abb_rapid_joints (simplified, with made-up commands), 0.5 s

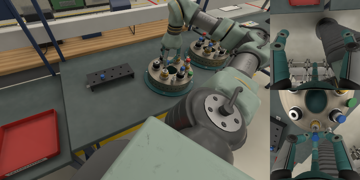R joints 105 103 -93 104 -136 128 -19, 268 -603 183, 0 0 -100, -91 42 0, 16, tips 0 -15 146, 14 8 146, -14 8 146. L joints 117 34 -78 117 -103 128 -47, 356 126 364, 0 0 -100, 0 -100 0, 142, tips 0 82 147, 71 -41 147, -71 -41 147. Torso joints 419. Base. Head -53 49. Camera 71 -65 584, 40 -53 -75, -80 -60 0
T_ROB_R: MoveAbsJ [105.3,102.5,-92.9,104.5,-136.2,128.1,-18.7], v10, fine, tool0;
T_ROB_R: g_MoveTo 15.6;
T_ROB_R: Set_thumb [0.0,-15.0,145.6];
T_ROB_R: Set_index [14.4,8.4,145.7];
T_ROB_R: Set_middle [-13.5,8.3,145.9];
T_ROB_L: MoveAbsJ [117.0,34.0,-78.3,116.9,-102.9,128.0,-46.7], v10, fine, tool0;
T_ROB_L: g_MoveTo 142.1;
T_ROB_L: Set_thumb [0.0,82.0,146.6];
T_ROB_L: Set_index [71.1,-41.0,146.5];
T_ROB_L: Set_middle [-71.1,-41.0,146.5];
Set_torso [418.6];
Set_base [0.0,0.0,0.0];
Set_head [-53.0,48.6];

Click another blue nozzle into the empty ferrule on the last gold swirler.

T_ROB_R: MoveAbsJ [105.7,103.5,-99.6,104.7,-132.3,118.6,-13.7], v60, fine, tool0;
T_ROB_R: g_MoveTo 28.0;
T_ROB_R: Set_thumb [0.0,15.4,124.8];
T_ROB_R: Set_index [-22.4,-12.7,112.8];
T_ROB_R: Set_middle [22.5,-12.9,113.0];
T_ROB_L: MoveAbsJ [117.0,33.6,-78.4,116.6,-103.0,128.0,-46.7], v10, fine, tool0;
Set_base [0.0,-0.1,0.0];
